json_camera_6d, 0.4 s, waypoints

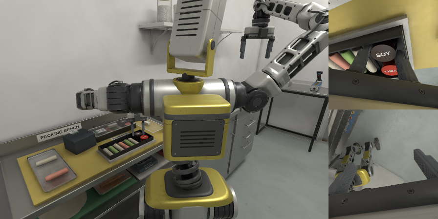R 417 -247 825, 0 94 35, 100 -2 6, 110. L -152 140 1045, 7 100 6, 97 -8 21, 47. Base. Camera 537, 0 -94 -35
{"right": {"position": [0.417, -0.247, 0.825], "rotation": [-0.059, -0.347, 0.936, 0.998, -0.021, 0.055], "gripper": 0.110}, "left": {"position": [-0.152, 0.140, 1.045], "rotation": [-0.213, -0.041, 0.976, 0.975, -0.076, 0.209], "gripper": 0.047}, "base": [0.000, 0.000, 0.000]}

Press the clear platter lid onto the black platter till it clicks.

{"right": {"position": [0.417, -0.247, 0.825], "rotation": [-0.059, -0.347, 0.936, 0.998, -0.021, 0.055], "gripper": 0.110}, "left": {"position": [-0.151, 0.114, 1.045], "rotation": [-0.239, -0.057, 0.969, 0.969, -0.084, 0.234], "gripper": 0.047}, "base": [0.000, 0.000, 0.000]}
